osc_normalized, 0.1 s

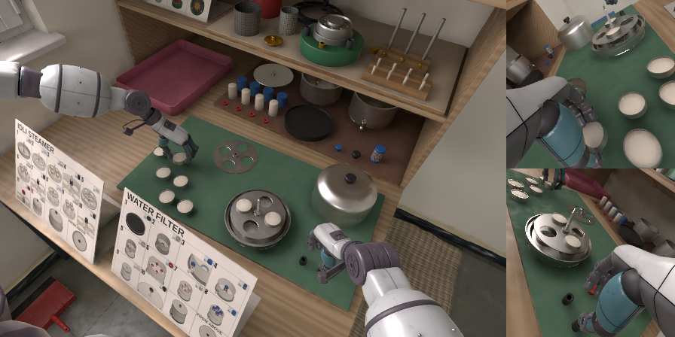R 614 -278 112, 0 1 -100, 69 73 1, 38, tips 21 29 153, 34 87 154, 9 87 154. L 677 335 65, 1 0 -100, -47 88 0, 47, tips 21 -22 153, 34 -89 155, 9 -89 154. Base. Camera 201 -303 926, 53 34 -77, 58 -82 3

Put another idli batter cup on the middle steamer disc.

[0.000, 0.000, 0.000, 0.000, 0.000, 0.000, 0.36, 0.000, 0.000, 0.000, 0.000, 0.000, 0.000, 0.000, 0.000, 0.000, 0.008, -0.142, 0.034, 0.006, -0.001, -0.022, 0.46, 0.000, 0.000, 0.000, 0.000, 0.000, 0.000, 0.000, 0.000, 0.000, 0.000, 0.000, 0.000]
